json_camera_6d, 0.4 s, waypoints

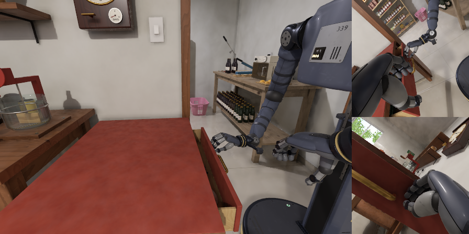R 193 164 804, -82 57 3, -54 -75 -39, 4, tips 15 37 124, 21 56 125, 4 57 126, -13 57 122, -27 59 109. L 310 127 404, -1 82 57, 11 57 -81, 56, tips 15 -11 124, 21 -82 125, 4 -82 125, -13 -82 121, -28 -85 109. Base. Camera 1161, -3 -94 -35
{"right": {"position": [0.193, 0.164, 0.804], "rotation": [0.203, 0.338, -0.919, -0.536, -0.747, -0.393], "gripper": 0.004, "thumb": [0.015, 0.037, 0.124], "index": [0.021, 0.056, 0.125], "middle": [0.004, 0.057, 0.126], "ring": [-0.013, 0.057, 0.122], "little": [-0.027, 0.059, 0.109]}, "left": {"position": [0.310, 0.127, 0.404], "rotation": [0.994, -0.057, 0.095, 0.111, 0.569, -0.815], "gripper": 0.056, "thumb": [0.015, -0.011, 0.124], "index": [0.021, -0.082, 0.125], "middle": [0.004, -0.082, 0.125], "ring": [-0.013, -0.082, 0.121], "little": [-0.028, -0.085, 0.109]}, "base": [0.000, 0.000, 0.000]}

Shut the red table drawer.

{"right": {"position": [0.160, 0.165, 0.802], "rotation": [0.203, 0.338, -0.919, -0.537, -0.746, -0.393], "gripper": 0.006, "thumb": [0.015, 0.037, 0.124], "index": [0.021, 0.056, 0.125], "middle": [0.004, 0.061, 0.127], "ring": [-0.013, 0.057, 0.122], "little": [-0.027, 0.059, 0.109]}, "left": {"position": [0.310, 0.127, 0.404], "rotation": [0.994, -0.058, 0.095, 0.111, 0.569, -0.815], "gripper": 0.056, "thumb": [0.015, -0.011, 0.124], "index": [0.021, -0.082, 0.125], "middle": [0.004, -0.082, 0.125], "ring": [-0.013, -0.082, 0.121], "little": [-0.028, -0.085, 0.109]}, "base": [0.000, 0.000, 0.000]}
